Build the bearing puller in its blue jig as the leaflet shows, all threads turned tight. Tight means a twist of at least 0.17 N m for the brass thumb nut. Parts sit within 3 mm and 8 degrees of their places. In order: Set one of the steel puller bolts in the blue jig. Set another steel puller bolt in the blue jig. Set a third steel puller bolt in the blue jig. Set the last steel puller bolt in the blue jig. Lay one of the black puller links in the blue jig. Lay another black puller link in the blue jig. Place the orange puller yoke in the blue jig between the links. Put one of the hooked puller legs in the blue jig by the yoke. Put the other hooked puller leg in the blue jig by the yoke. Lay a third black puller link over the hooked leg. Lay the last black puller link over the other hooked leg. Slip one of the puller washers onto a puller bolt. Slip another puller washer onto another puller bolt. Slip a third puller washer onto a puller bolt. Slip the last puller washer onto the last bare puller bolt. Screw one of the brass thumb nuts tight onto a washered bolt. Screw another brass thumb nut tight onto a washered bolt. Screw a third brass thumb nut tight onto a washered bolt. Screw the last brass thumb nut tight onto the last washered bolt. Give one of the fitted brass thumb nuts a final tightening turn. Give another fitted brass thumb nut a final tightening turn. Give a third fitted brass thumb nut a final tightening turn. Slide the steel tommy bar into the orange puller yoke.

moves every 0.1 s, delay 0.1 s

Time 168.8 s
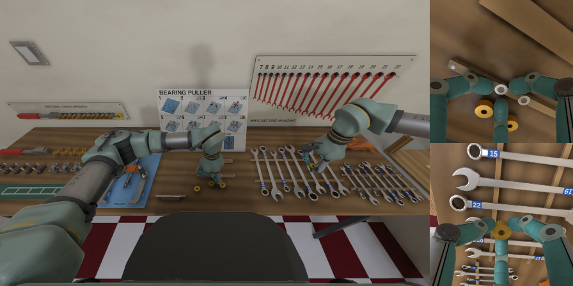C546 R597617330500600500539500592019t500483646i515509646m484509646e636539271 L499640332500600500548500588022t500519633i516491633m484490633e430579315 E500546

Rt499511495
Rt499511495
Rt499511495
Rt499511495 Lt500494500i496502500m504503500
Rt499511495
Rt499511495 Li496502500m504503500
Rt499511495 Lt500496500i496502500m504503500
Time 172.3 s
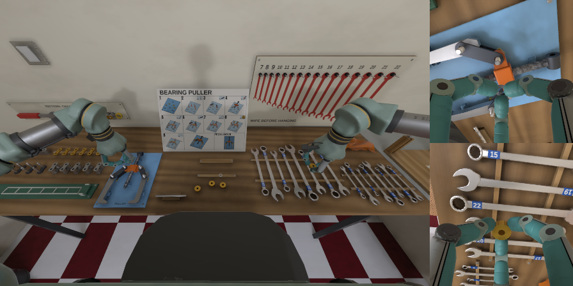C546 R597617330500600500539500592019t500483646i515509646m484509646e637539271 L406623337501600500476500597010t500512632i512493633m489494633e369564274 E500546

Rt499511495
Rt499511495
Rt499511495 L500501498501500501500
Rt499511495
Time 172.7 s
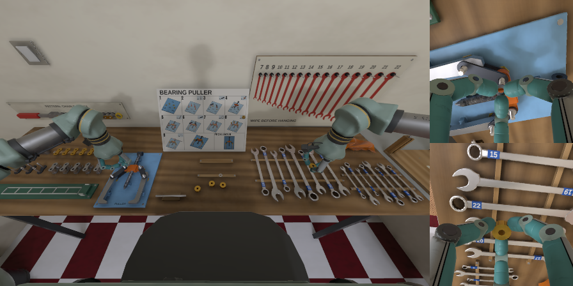C546 R597617330500600500539500592019t500483646i515509646m484509646e637539271 L402628337500600500473500596010t500512632i512493633m489494633e368565272 E500546

Rt499511495 Lt500497499i494502496m504503497
Rt499511495
Rt499511495 L501502499
Rt499511495 L501504499
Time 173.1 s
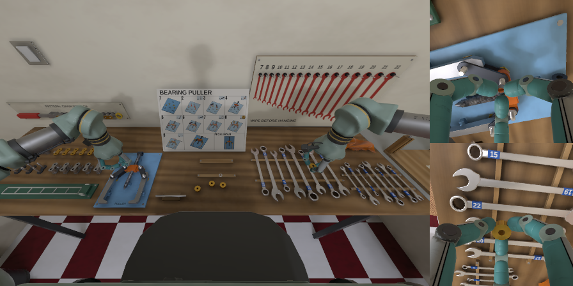C546 R597617330500600500539500592019t500483646i515509646m484509646e637539271 L402628337499600500473499596010t500512633i512493633m488494633e368565272 E500546

Rt499511495 L501505499
Rt499511495
Rt499511495
Rt499511495 L500501499
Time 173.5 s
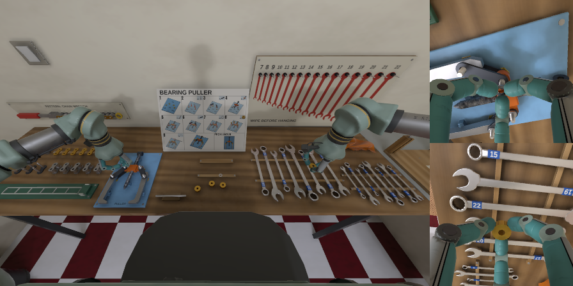C546 R597617330500600500539500592019t500483646i515509646m484509646e637539271 L402629337499600500473499596010t500512633i511493632m488494633e368566272 E500546

Rt499511495
Rt499511495
Rt499511495
Rt499511495
Rt499511495i487493494
Rt499511495 L502500499
Rt499511495
Rt499510495i487492493
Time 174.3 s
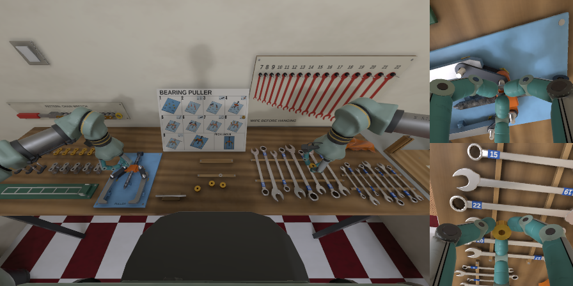C546 R597617330500600500539500592019t500483646i515509647m484509646e637539271 L402629337499600500473499596010t500512633i511493632m488494633e368566272 E500546

Rt499510495
Lt500497497i496503497m506501497
hold
hold
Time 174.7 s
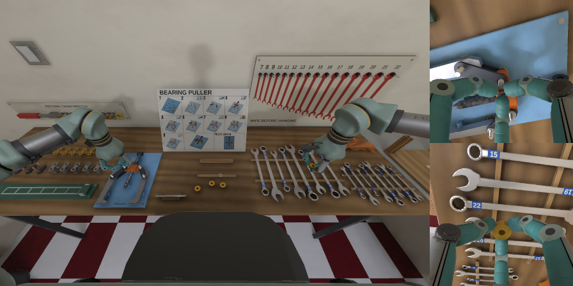C546 R597617330500600500539500592019t500483646i515509647m484509646e637539271 L402629337499600500473499596010t500512633i511493632m488494633e369566272 E500546

L500502498
L499503498
L499505498
L499506498
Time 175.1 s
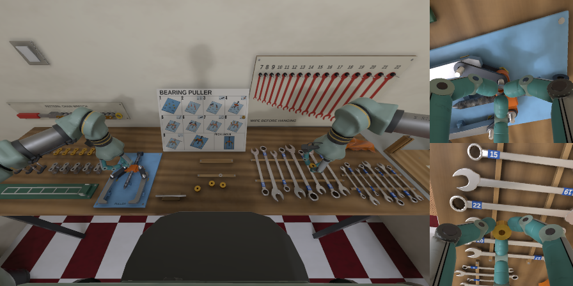C546 R597617330500600500539500592019t500483646i515509647m484509646e637539271 L402629337499600501473499596010t500512632i512494633m489493633e369566272 E500546

L500505498
hold
Li494502497m504503497
hold
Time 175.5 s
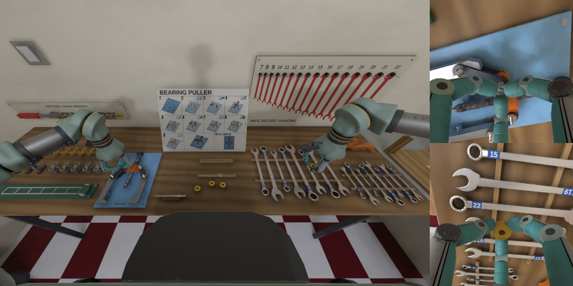C546 R597617330500600500539500592019t500483646i515509647m484509646e637539271 L402631337500600501473499596010t500512632i512494633m489493633e369567272 E500546

Rt499510496 L500501498
Rt499510496
Rt499510496
Rt499510495 L500503499
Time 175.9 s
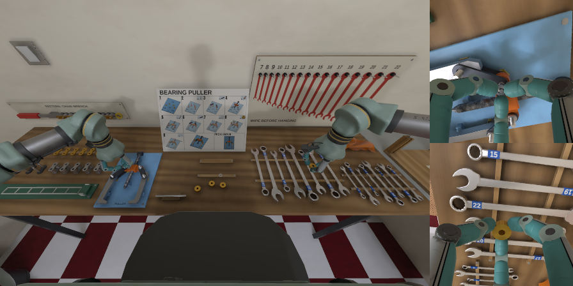C546 R597617330500600500539500592019t500483646i515509647m484509646e637539271 L402631337499600501473499596010t500512632i512494633m489494633e369567272 E500546

Rt499510495 L500506499
Rt499510495 L500508499
L500508498
L500506498
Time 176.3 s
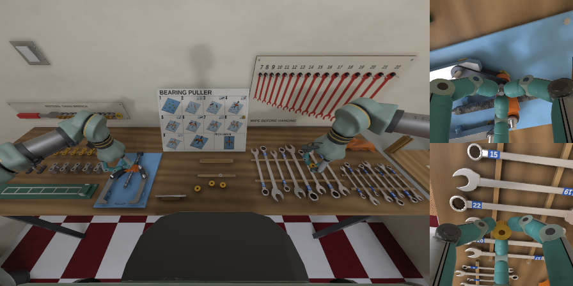C546 R597617330500600500539500592019t500483646i515509647m484509646e637539271 L402632337500600500473500596010t500512632i512494633m489494633e369567272 E500546

hold
hold
hold
Lt500498499i496501497m503503498
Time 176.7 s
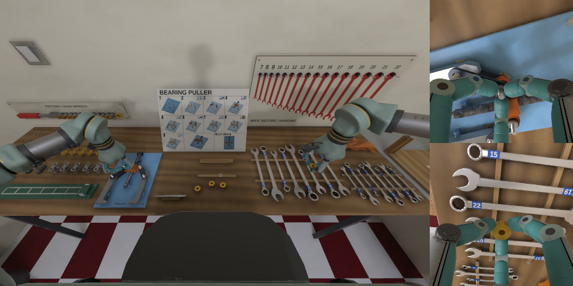C546 R597617330500600500539500592019t500483646i515509647m484509646e637539271 L402634337499600501473499596010t500512632i512494633m489494633e369568272 E500546

Lt500499500i498500499m501501499
Lt500501500i501500500m499500500
Lt500502500i502499500m498498500
Lt500504499i504498500m497498500
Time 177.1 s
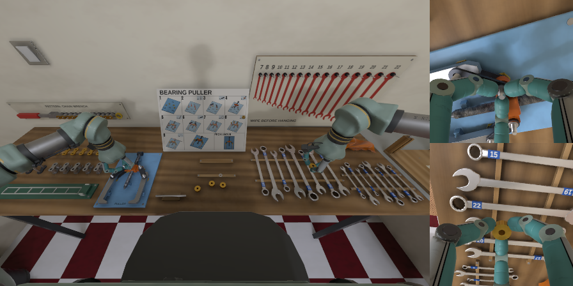C546 R597617330500600500539500592019t500483646i515509647m484509646e637539271 L402634337500600500473499596010t500513633i512493633m488494633e369568272 E500546

Lt500503500i503498500
Lm497498501
hold
Lm498498501
Lm497498501
L500498499
L500488499
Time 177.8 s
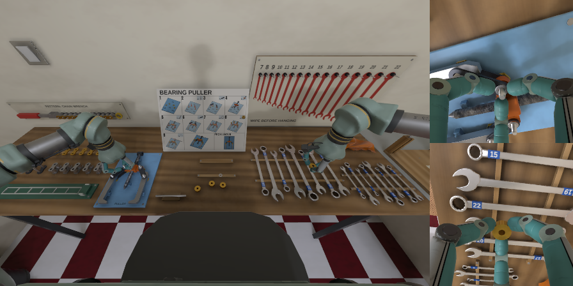C546 R597617330500600500539500592019t500483646i515509647m484509646e637539271 L402634337500600500473499596017t500516633i515492633m486492632e369568272 E500546

L503477498
L516466498500503499500m500501500
L533462497500507499500m501501500
L555470496500512499500
